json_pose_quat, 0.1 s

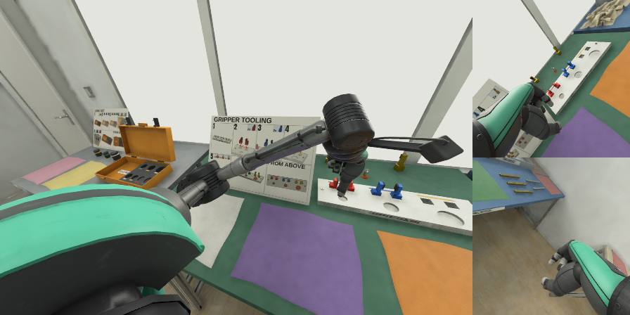R 220 -626 977, 0 -1 -100, 66 -75 0, 17, tips 15 25 124, 15 69 126, 6 43 74, -10 41 66, -22 39 60. L 501 131 987, 0 0 -100, -100 -8 0, 22, tips 15 -21 125, 15 -72 126, 7 -43 74, -10 -40 66, -21 -39 60. Base. Head 49 26. Camera 134 69 1280, 51 67 -53, 74 -66 -12
{"right": {"position": [0.220, -0.626, 0.977], "rotation": [0.002, 0.936, 0.351, -0.001], "gripper": 0.017, "thumb": [0.015, 0.025, 0.124], "index": [0.015, 0.069, 0.126], "middle": [0.006, 0.043, 0.074], "ring": [-0.010, 0.041, 0.066], "little": [-0.022, 0.039, 0.060]}, "left": {"position": [0.501, 0.131, 0.987], "rotation": [0.000, 0.736, -0.677, -0.003], "gripper": 0.022, "thumb": [0.015, -0.021, 0.125], "index": [0.015, -0.072, 0.126], "middle": [0.007, -0.043, 0.074], "ring": [-0.010, -0.040, 0.066], "little": [-0.021, -0.039, 0.060]}, "base": [0.000, 0.000, 0.000], "head": [0.848, 0.452]}

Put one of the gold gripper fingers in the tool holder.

{"right": {"position": [0.221, -0.626, 0.977], "little": [-0.021, 0.039, 0.060]}, "left": {"position": [0.501, 0.130, 0.986], "middle": [0.006, -0.044, 0.074], "ring": [-0.010, -0.040, 0.065]}, "base": [-0.001, -0.005, 0.075], "head": [0.846, 0.452]}
